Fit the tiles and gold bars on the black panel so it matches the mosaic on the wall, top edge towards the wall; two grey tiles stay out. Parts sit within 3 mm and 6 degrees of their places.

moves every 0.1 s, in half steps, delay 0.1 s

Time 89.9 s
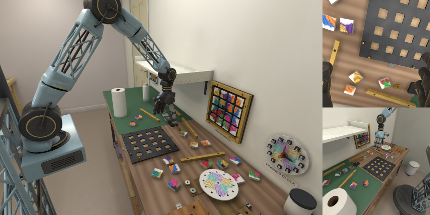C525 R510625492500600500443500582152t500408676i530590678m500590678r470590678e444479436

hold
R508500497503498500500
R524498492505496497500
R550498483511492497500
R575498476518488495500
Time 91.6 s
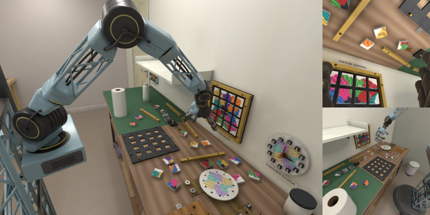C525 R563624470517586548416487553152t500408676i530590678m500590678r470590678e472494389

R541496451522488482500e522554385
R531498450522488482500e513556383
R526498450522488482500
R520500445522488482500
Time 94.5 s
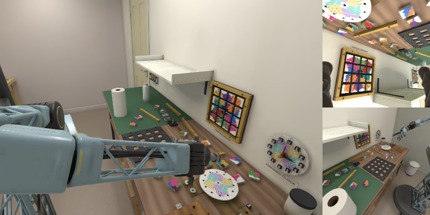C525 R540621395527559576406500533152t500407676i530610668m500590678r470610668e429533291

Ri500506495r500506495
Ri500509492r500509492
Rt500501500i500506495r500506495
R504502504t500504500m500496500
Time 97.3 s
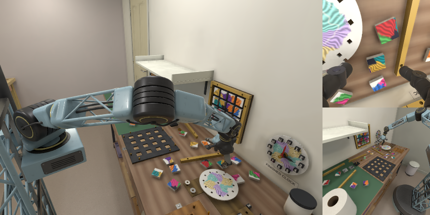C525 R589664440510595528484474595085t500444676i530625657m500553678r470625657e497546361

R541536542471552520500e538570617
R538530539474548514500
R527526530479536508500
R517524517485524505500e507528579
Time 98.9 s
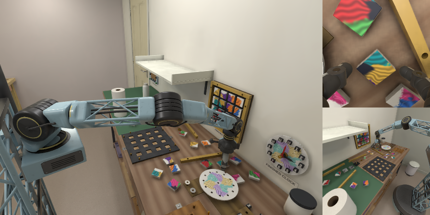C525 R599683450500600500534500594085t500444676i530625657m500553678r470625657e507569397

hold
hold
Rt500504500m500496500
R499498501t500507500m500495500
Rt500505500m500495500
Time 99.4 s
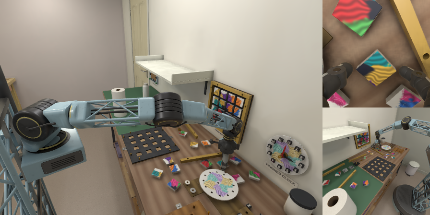C525 R599684450500600500534500594082t500446676i530625657m500551678r470625657e507569397

Rt500505500m500495500
Rt500505500m500495500
Rt500505500m500495500
Rt500502500i500499501m500497500r500499501
Rt500503500i500493506m500494500r500493506
hold
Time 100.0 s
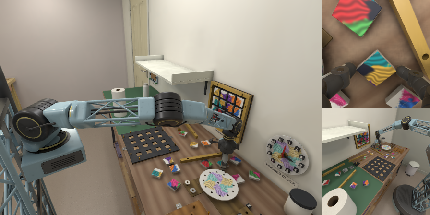C525 R599683450500600500534500594073t500451676i530625657m500547678r470625657e507569397

Rt500504499i500493506m500493499r500493506
R499490499i500492506r500492506
R499474499i500492506r500492506
R495458503
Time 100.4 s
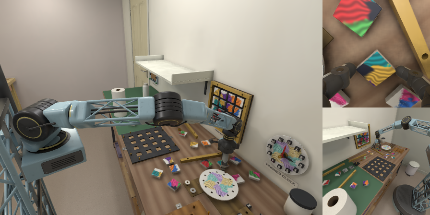C525 R599682450500600500534500594072t500451676i530615665m500546678r470615665e507568397

R482450511i500495503r500495503
R464452522e492450482
R442458534i500497502r500497502
R422470545i500496502r500496502
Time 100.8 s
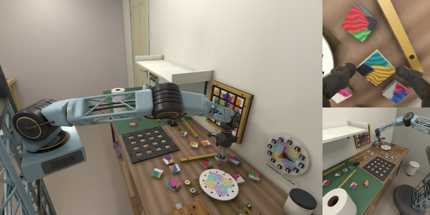C525 R594672453500600500534500594072t500451675i530609669m500546678r470609669e506559394

R403482558
R392494564e483440504
R389498567e484448509
R390498566501502501500e485452519
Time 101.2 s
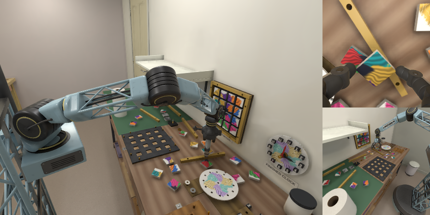C525 R573670465501600500534500594072t500451675i530605671m500546678r470605671e502545394

R390498566e483452528
R389500567e483458534
R389500567500500503500e484462536
R392498564e484464542
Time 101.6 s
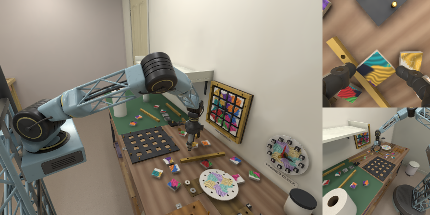C525 R550670479501600500535500594072t500451675i530605671m500546678r470605671e499534399

R390498563500500503500e483466546
R390500563e482470551
R389500564e482474553
R390498566e479476556
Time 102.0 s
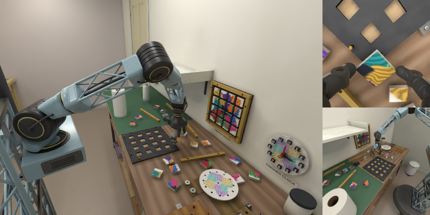C525 R527670493500600500535500594072t500451675i530605671m500546678r470605671e495526409

R390498566500502503500e478478561
R390500566e475480564
R390504566e475484567
R397512561e478494566
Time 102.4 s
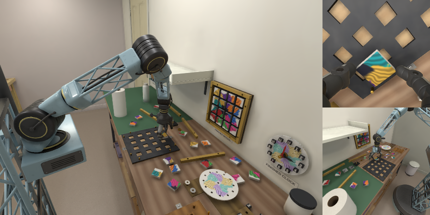C525 R504670507500600500537500593072t500451675i530605671m500546678r470605671e489521422

R412522550e481504566
R433530539e487512553
R456530525e494514540
R475520513e498512523
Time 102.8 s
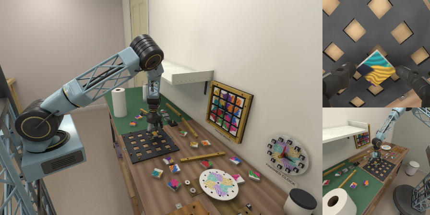C525 R487675517500600500536500593072t500451675i530605671m500546678r470605671e485521436

R489508506e500506508
R497502500e500502500
Re501500499
hold
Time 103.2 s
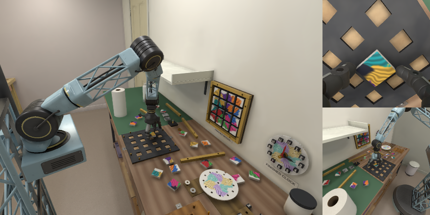C525 R485676518499600500536500593072t500451675i530605671m500546678r470605671e485523440

R500504500
R500510500500500497500
R499514499
R499514499
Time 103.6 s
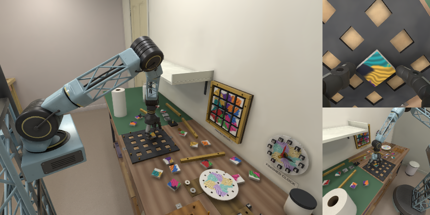C525 R485678518500600500536500593072t500451675i530605671m500546678r470605671e485523440

R500514500
R501514501
R499510501
hold
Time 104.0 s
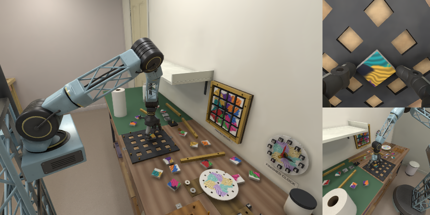C525 R485681518501600500536500593072t500451675i530605671m500546678r470605671e485524442

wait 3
Rt500503500m500495500
Rt500501500m500498500
Rt500499500m500501500
hold
Rt500499500m500501500
Rt500499500m500501500
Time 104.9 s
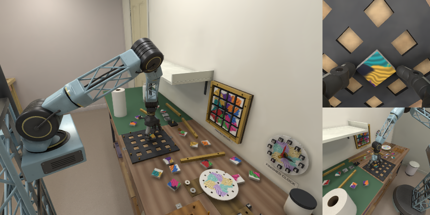C525 R485681518501600500536500593074t500450676i530605671m500547678r470605671e485525442

Rt500497500m500502500
Rt500498500
R500498500i500507496r500507496
R500484500i500513492r500513492
R499468501i500514490r500514491
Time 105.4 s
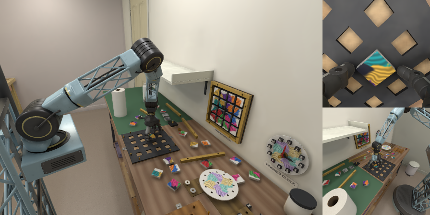C525 R485681518501600500536500593078t500448676i530606670m500549678r470606670e485525442

R496456510i500512491r500512491e494480486
R489454525500498500500i500508493r500507494
R480462549500494500500r500505496
R469474571501492501500r500503497
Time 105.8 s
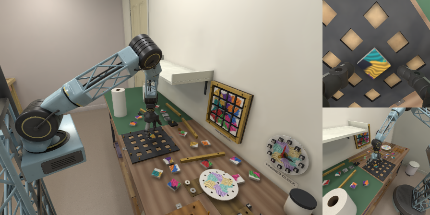C525 R484673521501600500536499593078t500448676i530622659m500549678r470622660e483520440

R458488592501492501500i500502499e488524556
R455496607501490499500e484534569
R453500613501488499500
R450500613503488500500
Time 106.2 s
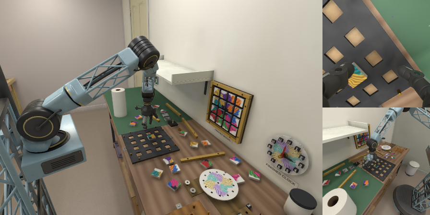C525 R476669539500600501530499595078t500448676i530625657m500549678r470624657e480524451

R450500613503490500500e473542575
R453500613504488498500e470546575
R453500613504488498500e466546574
R450500613504488498500e460548574
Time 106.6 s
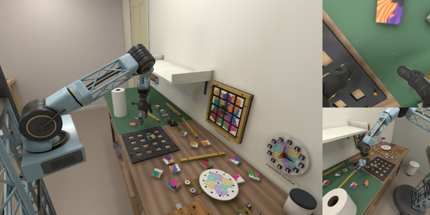C525 R466670563500600502522498598078t500448676i530625657m500549678r470625657e474534468

R450500613503490500500e455550575
R452502610503490500500e452554575
R459510597504490498500e454554566
R466520580504492498500
